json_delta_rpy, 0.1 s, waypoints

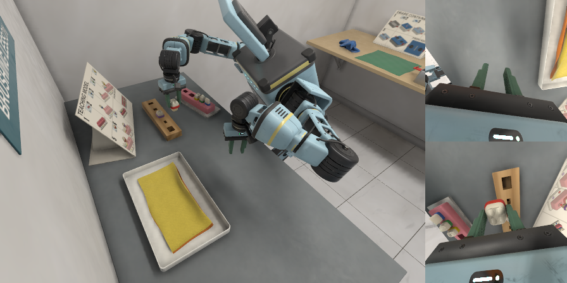R 554 -11 151, 2 0 -100, 94 33 2, 43. L 372 332 133, 1 0 -100, 98 -18 1, 35. Base. Camera 654 864 751, -23 -68 -70, -96 29 4

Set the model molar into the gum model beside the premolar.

{"right": {"position": {"x": -42.3, "y": -63.1, "z": 0.6}, "rotation": {"roll": -0.4, "pitch": 0.5, "yaw": 3.0}, "grip": 0.30}, "left": {"position": {"x": 1.0, "y": -0.5, "z": -0.4}, "rotation": {"roll": 0.1, "pitch": 0.0, "yaw": 0.0}}, "base": {"forward": -0.4, "left": -0.6, "turn_left": 0.0}}
